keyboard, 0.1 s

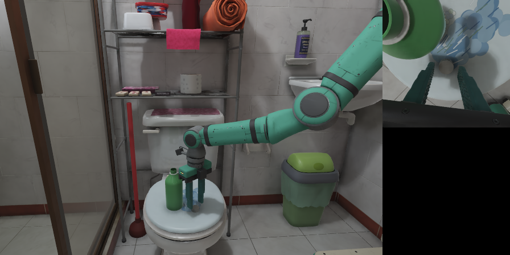R 19 533 749, 0 100 0, 76 0 65, 46. Camera 572, 0 29 96, 100 0 0

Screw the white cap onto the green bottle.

> f7 x3
